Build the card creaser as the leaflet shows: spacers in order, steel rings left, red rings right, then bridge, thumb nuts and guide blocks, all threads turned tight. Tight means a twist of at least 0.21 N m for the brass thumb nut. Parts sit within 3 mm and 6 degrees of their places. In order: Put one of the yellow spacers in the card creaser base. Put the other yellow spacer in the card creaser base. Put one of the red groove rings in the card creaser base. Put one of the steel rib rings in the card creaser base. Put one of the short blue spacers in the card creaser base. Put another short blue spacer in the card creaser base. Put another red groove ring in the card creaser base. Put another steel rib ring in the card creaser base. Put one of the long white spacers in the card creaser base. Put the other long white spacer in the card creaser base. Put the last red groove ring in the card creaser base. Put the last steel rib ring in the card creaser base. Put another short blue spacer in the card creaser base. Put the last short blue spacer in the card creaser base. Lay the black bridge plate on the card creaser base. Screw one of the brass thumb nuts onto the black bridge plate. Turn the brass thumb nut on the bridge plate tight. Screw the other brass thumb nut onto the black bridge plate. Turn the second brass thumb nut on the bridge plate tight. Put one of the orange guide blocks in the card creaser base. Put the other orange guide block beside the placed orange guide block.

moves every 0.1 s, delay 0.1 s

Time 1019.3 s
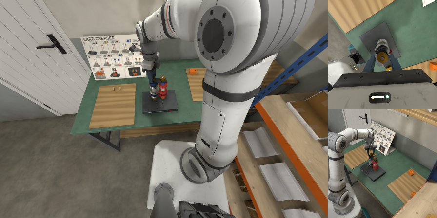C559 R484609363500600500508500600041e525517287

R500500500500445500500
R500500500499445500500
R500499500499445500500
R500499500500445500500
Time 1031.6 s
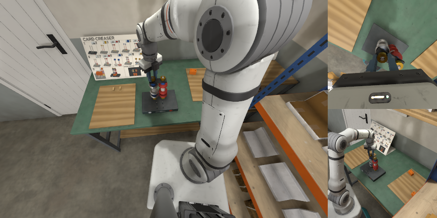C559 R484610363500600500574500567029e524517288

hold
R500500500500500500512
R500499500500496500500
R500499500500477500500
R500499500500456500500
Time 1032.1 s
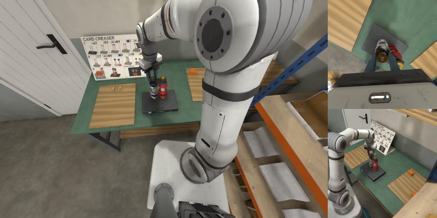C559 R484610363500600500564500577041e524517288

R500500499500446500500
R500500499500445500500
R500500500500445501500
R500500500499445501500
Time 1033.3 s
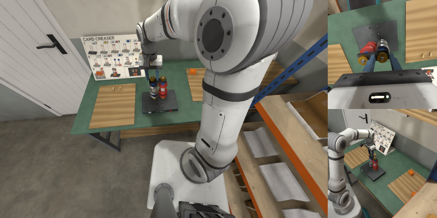C559 R483610363500600499403500478041e524517288

R500500500500445500500
R500500500500445500500
R500500500500445501500
R500500500500445501500
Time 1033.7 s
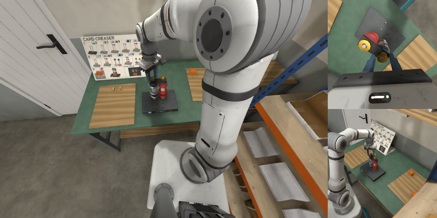C559 R483610363500600500451500413041e524517287

R500499500500445500500
R500500500500445500500
R500500500500445500500
R501499499500445500500
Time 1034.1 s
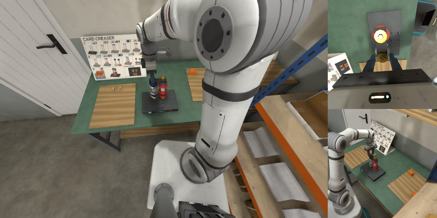C559 R483610363500600500532500405041e524517287

R500500499500445500500
R500500500500445501500
R500500500499445501500
R500500500500445500500
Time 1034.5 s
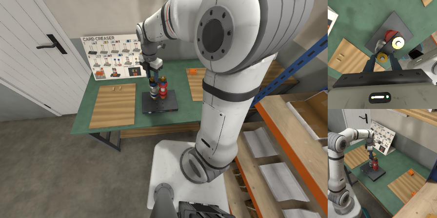C559 R484610363500600500587500451041e524517287

R500500500500445500500
R500499500500448500460
R500500500500468500500
R500501500500493500500
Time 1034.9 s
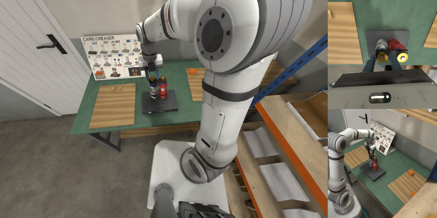C559 R483610363500600500597500525041e524517287

R500501500500521500500
R500501500500544500500
R500500500500554500500
R500500500500555500500
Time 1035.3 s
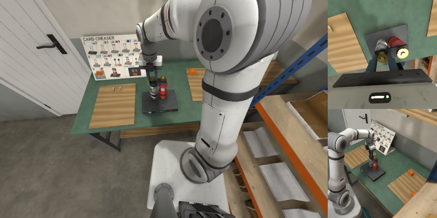C559 R484610363500600500597500475029e524517288

R500500500500555500500
R500500500500555499500
R500500500500555499500
R500501500500555499500
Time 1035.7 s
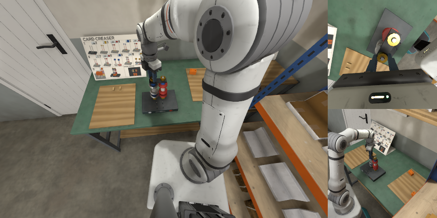C559 R483610363500600500556500417029e524517288

R500501500500556499500
R500501500500556499500
R500501500500555499500
R500500500500555499500
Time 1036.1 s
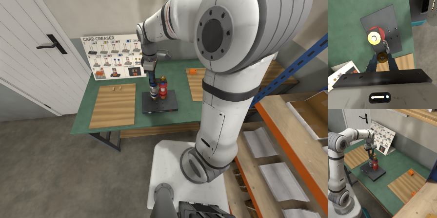C559 R483610363500600500465500406029e524517288

R500500500500555499500
R500500499500555499500
R500500499500555499500
R500500499500555499500
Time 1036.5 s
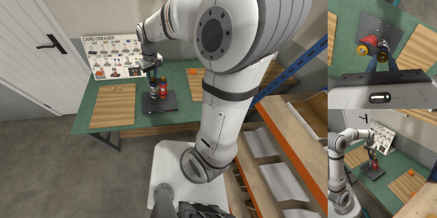C559 R483610363500600500407500463029e524517287

R500500499500555499500
R500500499500555499500
R500500499500555499500
R500500499500555499500
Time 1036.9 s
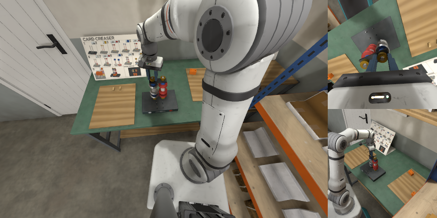C559 R483610363499600500406500534029e524517288

R500500499500555499500
R500500499500555499500
R500500499500556499500
R500500500500556499500
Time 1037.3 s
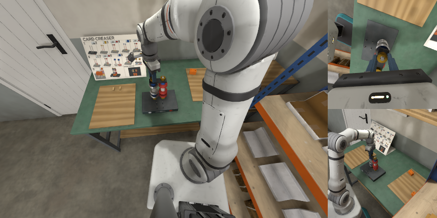C559 R484610363500600500472500596029e524517287

R500500500500555499500
R500500500500555499500
R500500500500555500500
R500500500500551500500
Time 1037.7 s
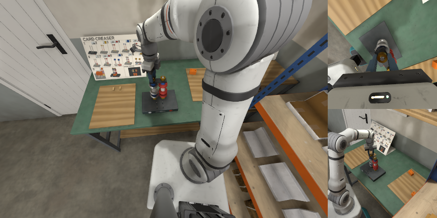C559 R484610363500600500553500585029e524517288

R500500500500532500500
R500500500500512500500
hold
hold
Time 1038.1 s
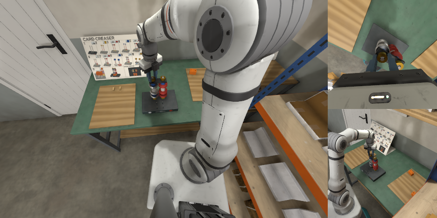C559 R484610363500600500575500566029e524517288

R500500500500499500512
R500499500500496500500
R500499500500477500500
R500499500500456500500
R500500500500446500500
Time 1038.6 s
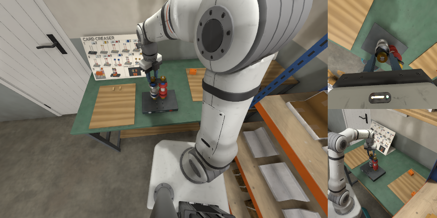C559 R484610363500600500557500582041e524517288

R500500500500445500500
R500500500500445500500
R500500500499445501500
R500500499499445501500
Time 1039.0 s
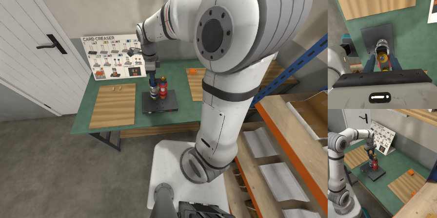C559 R484610363500600500477500597041e524517288

R500500500500445500500
R500499500500445500500
R500500500500445500500
R500500500500445500500
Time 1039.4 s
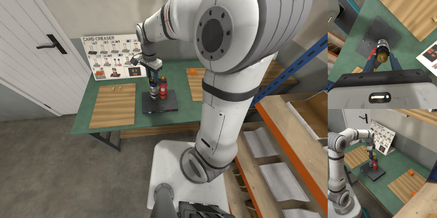C559 R484610363500600500418500557041e524517288

R500500500500445500500
R500500500499445500500
R500500500499445500500
R500500500500445501500
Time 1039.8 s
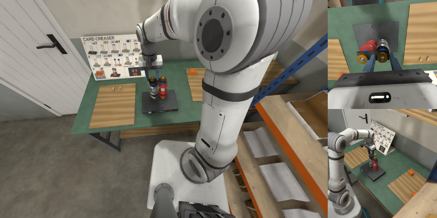C559 R484610363500600500405500468041e524517288

R500499499500445501500
R500499499500445500500
R500500500500445500500
R500500500500445500500
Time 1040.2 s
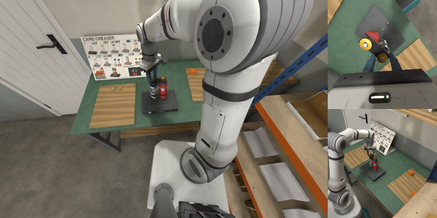C559 R483610363500600500451500413041e524517287

R500500500500445500500
R500500500500445500500
R500500500499445500500
R500500500499445500500
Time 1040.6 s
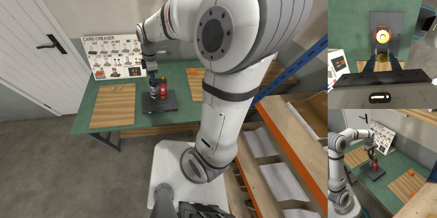C559 R484610363500600500542500409041e524517288

R500500500500445501500
R500499500500445501500
R500499500500445500500
R500500500500445500500
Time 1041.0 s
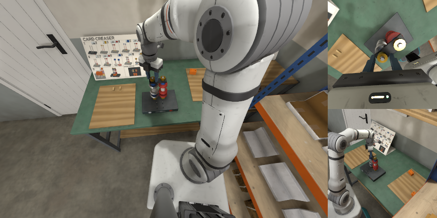C559 R483610363500600500595500470041e524517288

R500500500500448501460
R500500500500468501500
R500501500500492500500
R500501500500520500500
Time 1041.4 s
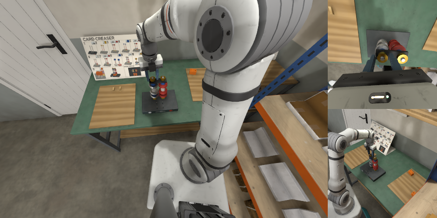C559 R483610363500600500596500528032e524517288

R500501500500541500500
R500501500500550500500
R500501500500551500500
R500501500500552499500
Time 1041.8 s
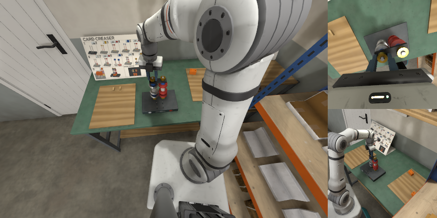C559 R484610363500600500598500479029e524517288

R500501500500552499500
R500501500500551499500
R500501500500551499500
R500501500500551499500
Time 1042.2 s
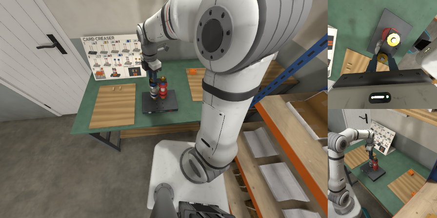C559 R484610363500600500546500411029e524517288

R500501500500551499500
R500500500500551499500
R500500500500551500500
R500500500500551500500
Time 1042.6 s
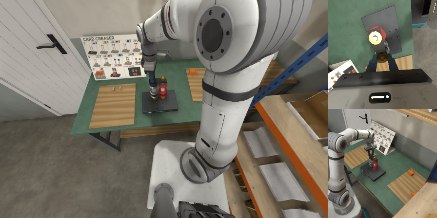C559 R484610363500600500481500402029e524517288

R500500500500552500500
R500500500500552500500
R500500500500552500500
R500500500500552500500
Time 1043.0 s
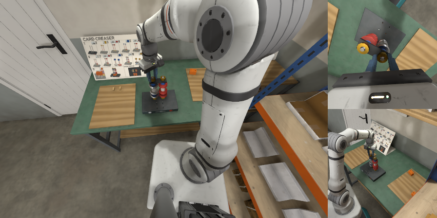C559 R484610363500600500418500443031e524517287

R500500500500549500500
R500500500500531500500
R500500499500511500500
hold
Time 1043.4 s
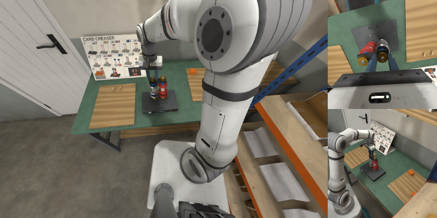C559 R484610363500600500400500504030e524517288

hold
R500500500500520500500
R500500500500540500500
R500500500500547499500
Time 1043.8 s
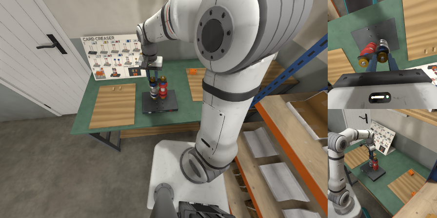C559 R484610363500600500401500517030e524517288

R500500500500545499500
R500500500500528500500
hold
hold
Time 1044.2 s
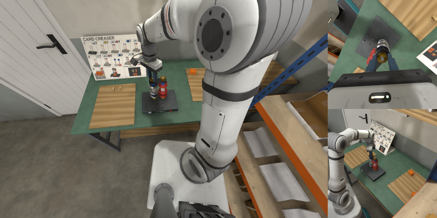C559 R484610363500600500427500568030e524517288

hold
R500500500500502500513
hold
hold
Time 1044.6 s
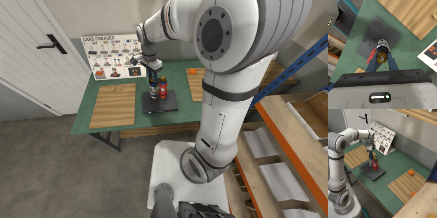C559 R484610363500600500428500569034e524517288

hold
R500497500
R500493500
R500484500
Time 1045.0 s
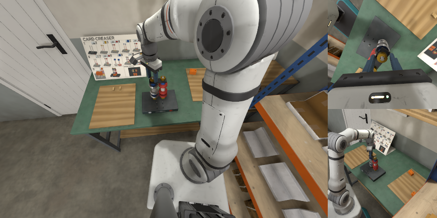C559 R484609363500600500429500570042e524517287

R501475501
R504471503
R508473507500502499500
R513482512500504499500
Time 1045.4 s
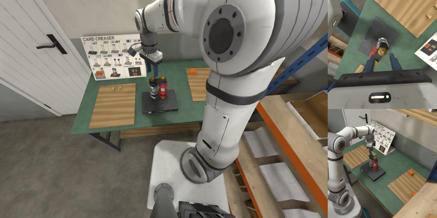C559 R485599364500600500429500570042e526516285

R518494518501505499500
R524506523501507499505
R529515527501510498500
R532520530502513497500
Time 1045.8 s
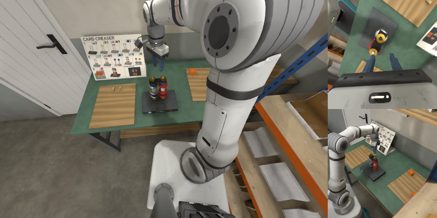C559 R494598373501600501436500577042e527517288

R534523531502514497500
R534524532502514497500
R534524532502514497500
R533525531502514497500
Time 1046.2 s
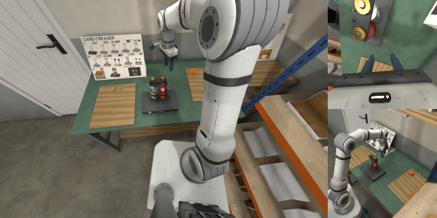C559 R510609388506600502456501590047e528522302

R534525530502514497500
R533525531502515497500
R533525531501515497500
R533526531501514496500
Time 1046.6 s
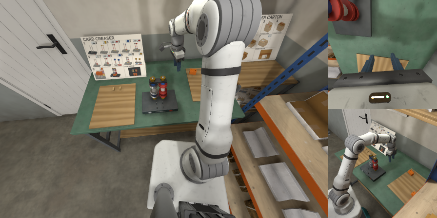C559 R523619400511599502474501597047e530527311

R533526530501514496500
R533526530501514497500
R532525530501514497500
R532525530501513496500
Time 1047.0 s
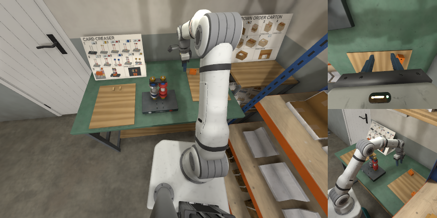C559 R539632415516599499498501600047e535540329

R533526530501513496500
R532525529500512497500
R529523527500509498500
R525520524501505499500
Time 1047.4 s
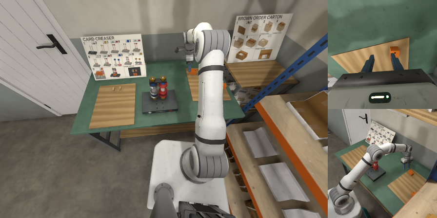C559 R552641426520598496515501599047e539552339

R520516519501502499500
R515511513
R509507508
R504503504
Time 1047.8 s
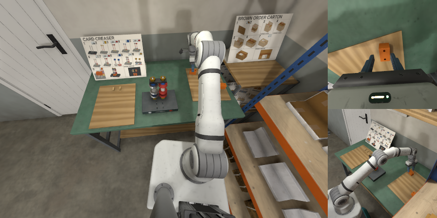C559 R560648434521598496518500598047e544565347

hold
R500500500
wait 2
R502502501
R504504502
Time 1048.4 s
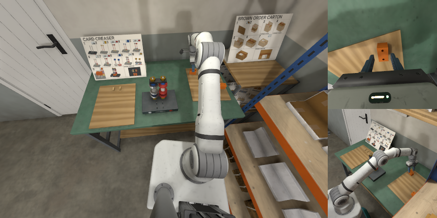C559 R560649435521598496518500598047e544566348

R504508501
R502509500
R500508499
R500505500500500500460
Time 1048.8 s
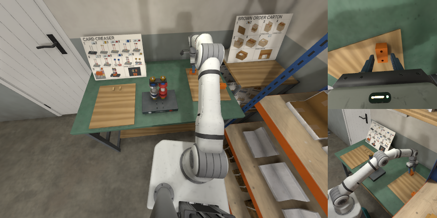C559 R562652435521598496518500598047e544567349

R500503500500500500460
R500501500500500500460
R500500500500500500464
R500500500
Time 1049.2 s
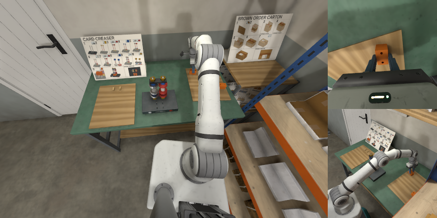C559 R562653435521598496518500598032e544568349

hold
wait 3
R500495500
R499489498
R496480491
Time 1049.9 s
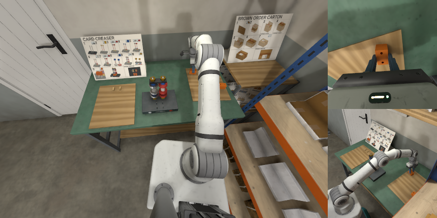C559 R561651435521598496518500598032e544567348

R493475482500498500500
R489473471500493500500
R486474463500488500500
R485477462500484500500
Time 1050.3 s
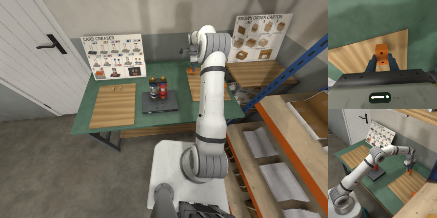C559 R557641423521598499508499600032e542550338

R486481464499482500500
R487484465499481501500
R486485465499481501500
R486485465499482500500
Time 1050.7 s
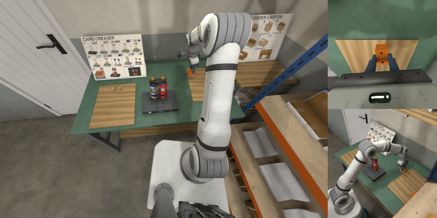C559 R552634410520598504483500598032e540537326

R486486466499482500500
R486486465500481500500
R486486464500481500500
R485488465499481500500
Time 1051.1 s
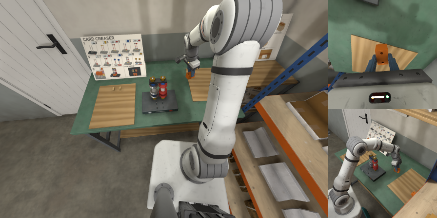C559 R545628394519598510455500590032e538526311

R485489465499482501500
R484490465500482501500
R483491464500481500500
R482493465499481500500
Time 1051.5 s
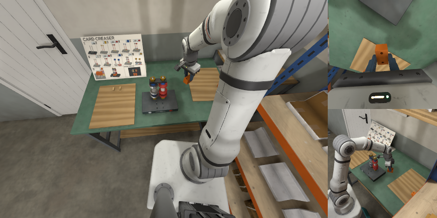C559 R538623377515598515429500571032e536517290

R481495466499481500500
R480498466499481500500
R478501466500482501500
R477506468500482501500
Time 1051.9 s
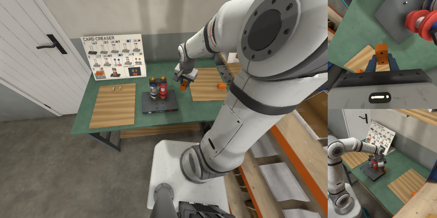C559 R529622362510598519412500548032e537513276

R476510471499481500500
R473514475499481500500
R471517478500481501500
R469517482500481501500
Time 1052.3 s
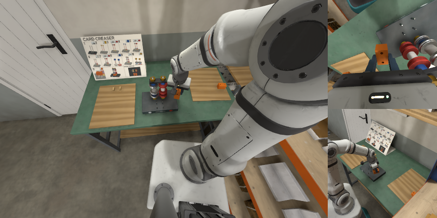C559 R517628351505598521402500521032e536512270

R467516486499482500500
R464515490499484500500
R462514493500486501500
R464512496500490501500
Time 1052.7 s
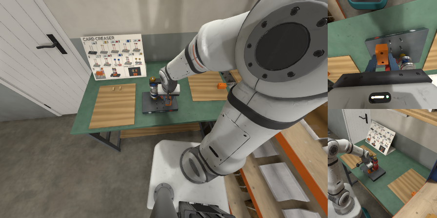C559 R504634346500598521400501498032e533513273

R468509499500494501500
R474506501500497501500
R480505502
R486503502
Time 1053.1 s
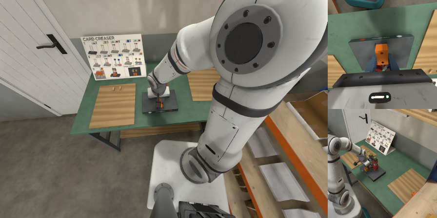C559 R491638346498598521401500490032e527514278

R492502501
R496500500
hold
hold
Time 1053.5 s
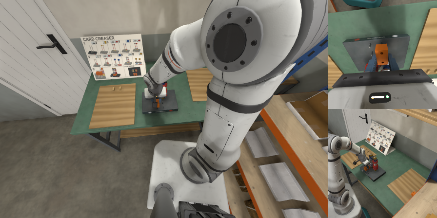C559 R487639346498598521401500490032e525515280

hold
R501500501500499500500
R501501502
R500502502
R500504501
